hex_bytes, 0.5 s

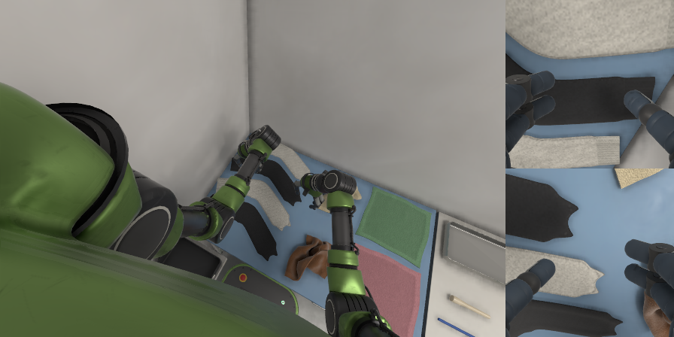R 212 831 345, 0 100 -1, 73 -1 -68, 59, tips 0 -39 145, 12 38 146, -12 38 146. L -18 851 504, -1 100 0, -97 0 24, 59, tips 0 39 145, 12 -38 147, -12 -38 147. Base. Head 29 60. Camera 1757, 0 86 50, 100 0 0

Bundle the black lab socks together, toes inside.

8B551598C7F580988886F8008008008008008008008008005C58AE8BA80A803704869800800800800800800800800800800800800800800
